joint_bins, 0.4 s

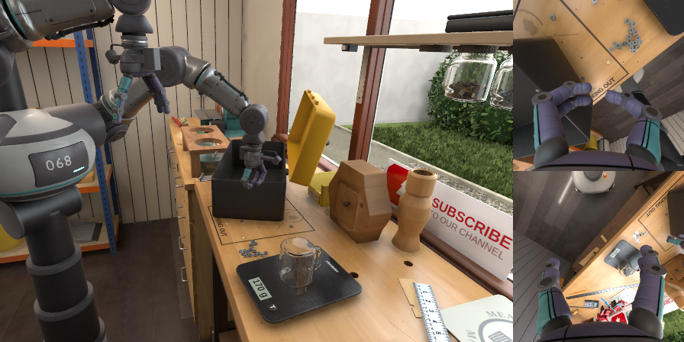R joints 143 -11 56 41 155 106 135, 324 23 357, 0 0 -100, 0 100 0, 83, tips 0 -50 96, 8 49 97, -8 49 97. L joints 134 10 -12 78 2 -55 68, 396 285 138, 0 1 -100, -10 -100 0, 13, tips 0 12 84, 8 -12 84, -8 -12 85. Torso joints 390. Camera 722 -346 462, -42 83 -37, 89 46 3

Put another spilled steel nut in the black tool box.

128 128 128 128 128 128 128 255 128 128 128 128 128 128 128 128 128 84 125 147 115 122 158 103 40 128 128 128 128 128 128 128 128 128 128
